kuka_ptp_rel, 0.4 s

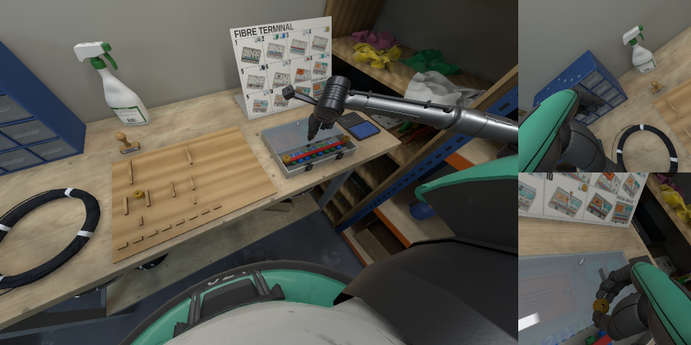R joints 62 74 -70 121 41 -84 92, 458 -330 963, 0 2 -100, 75 -66 -2, 16, tips 15 32 124, 23 63 124, 6 65 125, -10 42 56, -22 41 51. L joints 93 86 -40 117 89 -106 37, 361 378 1301, 0 -1 -100, -99 -16 0, 96, tips 15 12 123, 21 -106 124, 4 -106 125, -13 -107 122, -28 -104 102. Torso joints 318. Base. Head -18 52. Camera 95 -22 1363, 54 -19 -82, -30 -95 2

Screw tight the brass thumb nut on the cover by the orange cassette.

R: PTP_REL {A1 -0.67, A2 -1.29, A3 1.17, A4 -0.56, A5 -0.18, A6 -3.04, A7 2.74}
R: GRIP(18.1)
R: SET_thumb({thumb_x -1.5, thumb_y -13.8, thumb_z 4.2})
R: SET_index({index_x 1.2, index_y 7.1, index_z 1.8})
R: SET_middle({middle_x 0.3, middle_y 9.6, middle_z 2.9})
R: SET_ring({ring_x 1.2, ring_y -0.3, ring_z 0.4})
L: PTP_REL {A1 0.09, A2 0.09, A3 0.09, A4 0.18, A5 0.13, A6 -0.08, A7 0.11}
